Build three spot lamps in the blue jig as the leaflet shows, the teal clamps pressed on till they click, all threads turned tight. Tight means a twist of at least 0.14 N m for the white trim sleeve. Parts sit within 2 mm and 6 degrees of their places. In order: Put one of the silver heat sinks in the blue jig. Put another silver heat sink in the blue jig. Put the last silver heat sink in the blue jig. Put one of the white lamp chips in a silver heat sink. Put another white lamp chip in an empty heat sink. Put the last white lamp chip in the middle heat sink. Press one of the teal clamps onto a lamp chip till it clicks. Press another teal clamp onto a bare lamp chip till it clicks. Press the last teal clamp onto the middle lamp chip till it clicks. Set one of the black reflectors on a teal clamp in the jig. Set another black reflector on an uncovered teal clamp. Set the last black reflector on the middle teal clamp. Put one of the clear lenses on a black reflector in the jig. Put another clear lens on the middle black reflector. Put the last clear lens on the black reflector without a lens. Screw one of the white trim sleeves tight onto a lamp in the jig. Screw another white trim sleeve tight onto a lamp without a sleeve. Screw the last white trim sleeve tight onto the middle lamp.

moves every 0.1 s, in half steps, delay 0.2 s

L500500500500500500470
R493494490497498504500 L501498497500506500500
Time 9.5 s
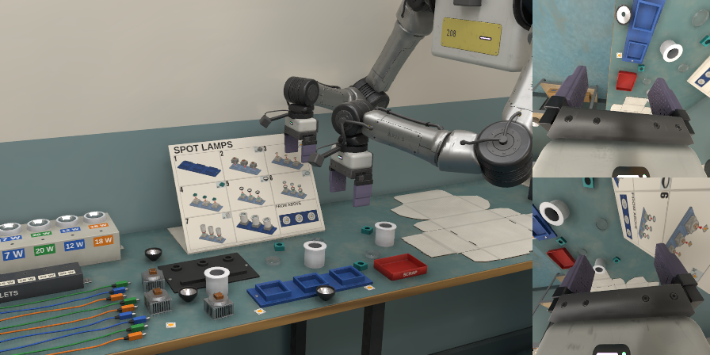C518 R527627685500600500460500592094e581598744 L550625596500600500460500592094e617585549

R481486476495496507500 L500496496500514500500
R469472455490494512500 L500492491500522500500
R458458438487490518500 L501488488500530500500
R452448428484488522500 L501484488500538500500
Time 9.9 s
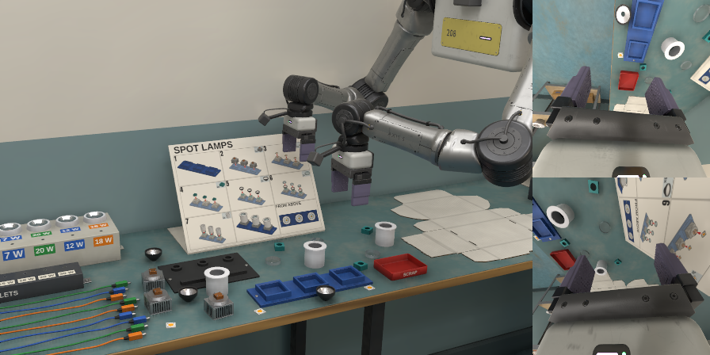C518 R524625681496600496458501591094e579598742 L550624595500600500468500595076e617584547

R454446422484488522500 L501484488500540500500
R459444422483488520500 L501484488500540500500
R463442422483488520500 L503486487500540500500
R468438422484488517500 L503486487500540500500
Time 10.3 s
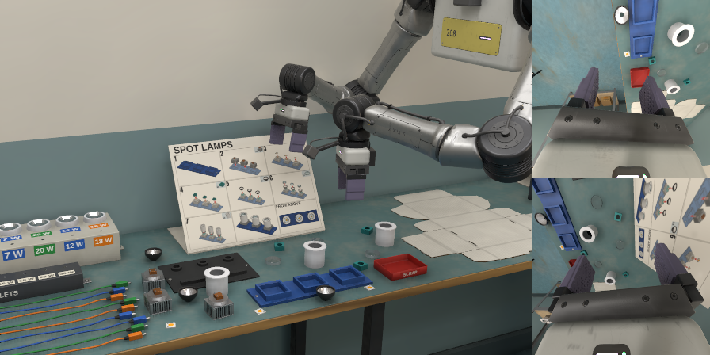C518 R515614666482597484450505587094e571598732 L551621593500600500495500600064e616580544

R472436422484488517500 L502484486500538500500
R477434422484488517500 L502484486500538500500
R481434422484488517500 L501484488500540500500
R485430422484488517500 L501486488500540500500
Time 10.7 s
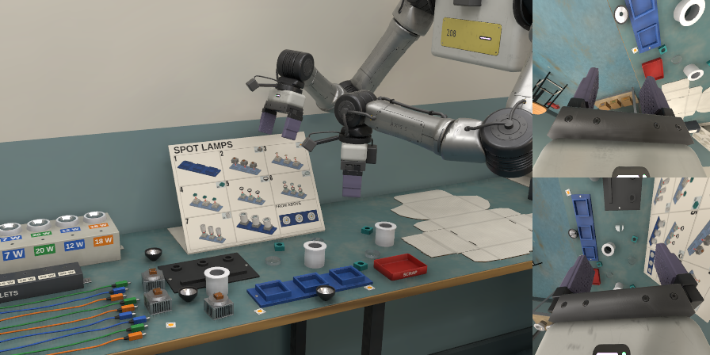C518 R509601650472592472442508581094e563596722 L551618590500600500523500597064e616576540

R489430425484486517500 L503484487500540500500
R494428427483486515500 L503484487500540500500
R499428427483488515500 L501484488500540500500
R502426428485488514500 L500486487500538500500
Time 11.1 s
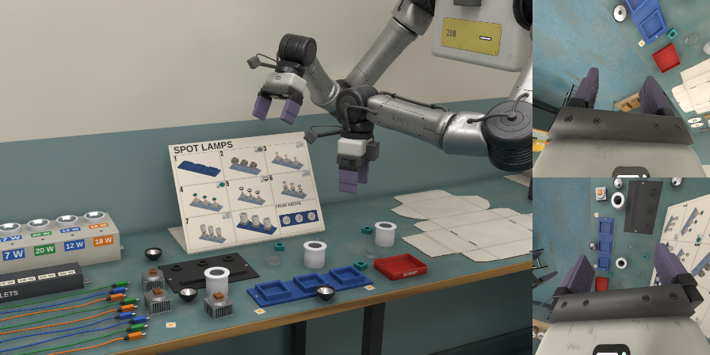C518 R507586634465584459434510575094e557593711 L552615587500600500550500587064e615572536

R506426428485488514500 L500486487500538500500
R510422430485488514500 L503486487500540500500
R513424433486486512500 L503484487500540500500
R517422436486486512500 L503484487499540498500
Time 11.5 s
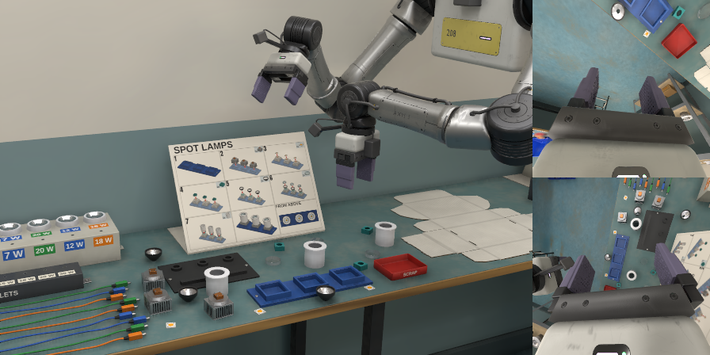C518 R507573621462577448428510569094e553590703 L552612585500600500569500572064e615569534

R521422436486488512500 L501484488500540500500
R525420438486488512500 L501486488500538500500
R528422441486488512500 L503486487500536500500
R527432451489488510500 L502488490500530500500
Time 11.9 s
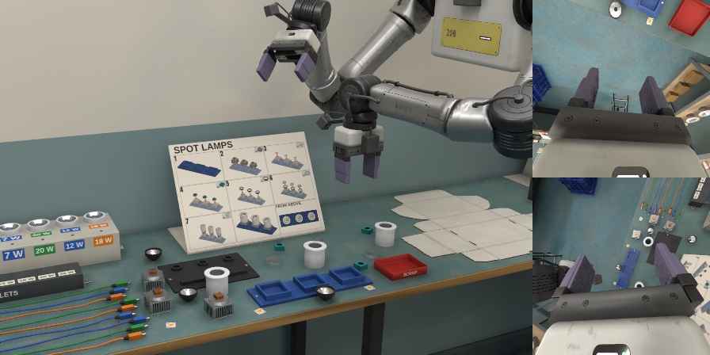C518 R511557608461568438421510561094e549585692 L552609583500600500587500550064e615565531

R523444461490490507500 L501490493500524500500
R515466477 L500496496500514500500
hold
hold
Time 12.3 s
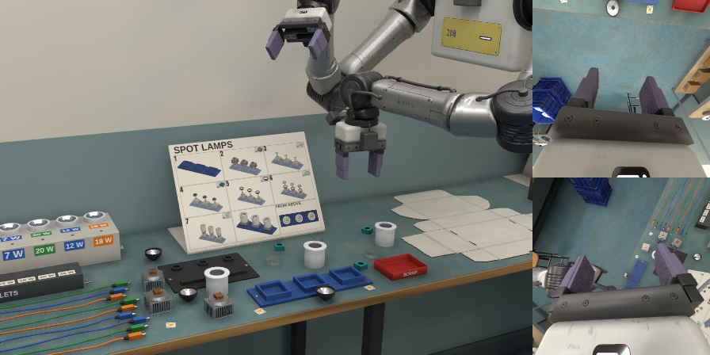C518 R516544599462560430416510554094e546580682 L552607581500600500595500531064e615562529

hold
hold
R500504500 L500504500
R500518500e504520498 L500518500e498512496
R500536500e504538498 L501536502e498530496
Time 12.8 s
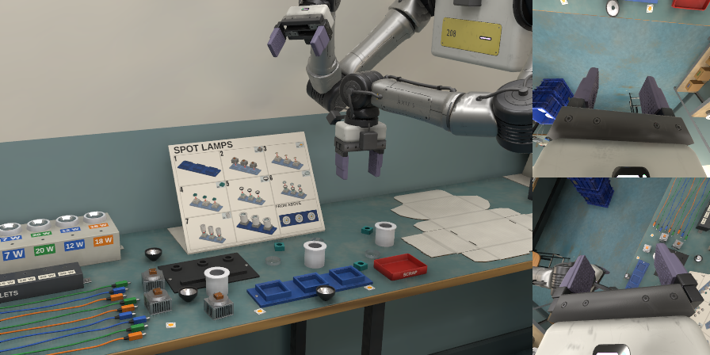C518 R517543598462560430416510554094e546579681 L552607581500600500595500530064e615561528

R500550500e503550501 L502550499e499546498
R500552500e504550503 L500554500e501550502
R500550500e504550503 L500552500e501548502
R500546500e501546502 L500546500e500544500
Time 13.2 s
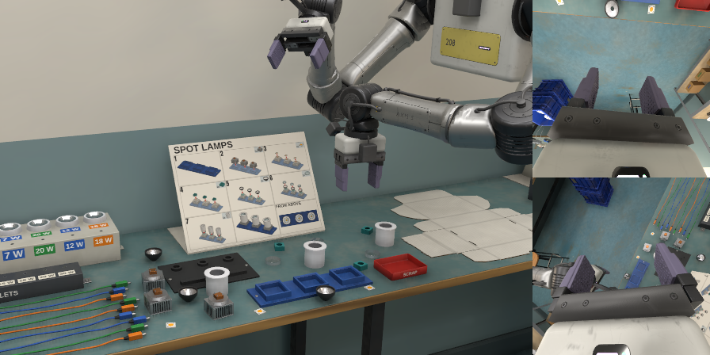C518 R517551598462560430416510554094e547585681 L552614581500600500595500531064e615567528

R500544500e500544500 L500542500e500542500
R500542500e500544500 L500540500e500542500
R500534500e496540497 L500534500e499540498
R500520500e494526496 L500520500e497528499
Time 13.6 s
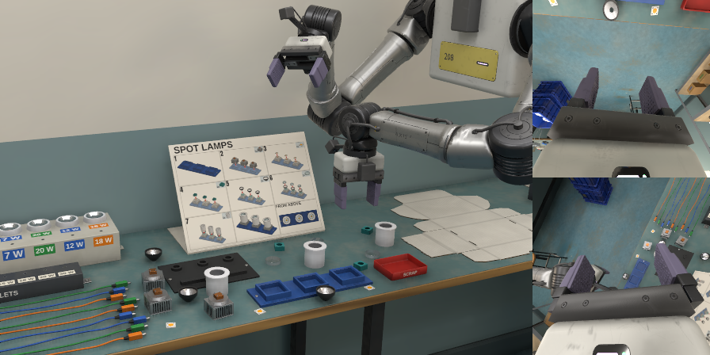C518 R517562598462560430416510554094e547597681 L552625581500600500595500531064e615578528

hold
hold
hold
hold
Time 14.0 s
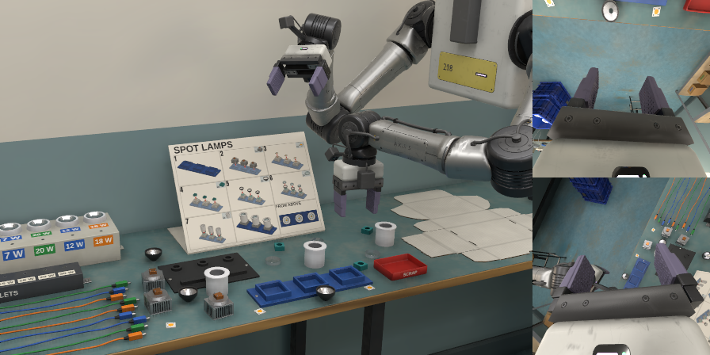C518 R517564598462560430416510554094e546600680 L552627581500600500595500531064e615582528

hold
B504500496
B513500488
B525501476
